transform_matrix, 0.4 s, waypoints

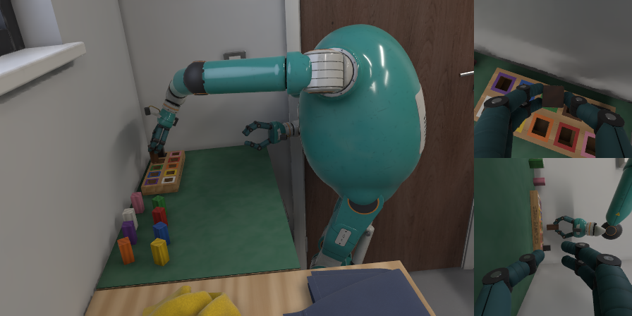R 367 -29 887, 75 66 2, -2 -1 100, 23, tips 0 -20 146, 12 19 147, -12 20 147. L 650 181 915, 41 36 -84, 67 -74 1, 23, tips 0 21 145, 12 -20 146, -12 -20 146. Base. Camera -184 1209 1415, 40 -82 -41, -91 -40 -10
right matrix: -0.661 -0.015 0.750 0.367 0.751 -0.009 0.661 -0.029 -0.003 1.000 0.017 0.887; gripper: 0.023; thumb: 0.000 -0.020 0.146; index: 0.012 0.019 0.147; middle: -0.012 0.020 0.147
left matrix: 0.621 0.667 0.412 0.650 0.562 -0.745 0.359 0.181 0.546 0.008 -0.838 0.915; gripper: 0.023; thumb: 0.000 0.021 0.145; index: 0.012 -0.020 0.146; middle: -0.012 -0.020 0.146
base: 0.000 0.000 0.000

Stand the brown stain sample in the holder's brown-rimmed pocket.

right matrix: -0.661 -0.015 0.750 0.367 0.751 -0.009 0.661 -0.029 -0.003 1.000 0.018 0.887; gripper: 0.024; thumb: 0.000 -0.021 0.146; index: 0.012 0.020 0.147
left matrix: 0.732 0.479 0.484 0.668 0.404 -0.878 0.257 0.140 0.548 0.008 -0.836 0.913; gripper: 0.008; thumb: 0.000 0.008 0.141; index: 0.012 -0.010 0.144; middle: -0.012 -0.010 0.144
base: 0.001 0.000 0.001
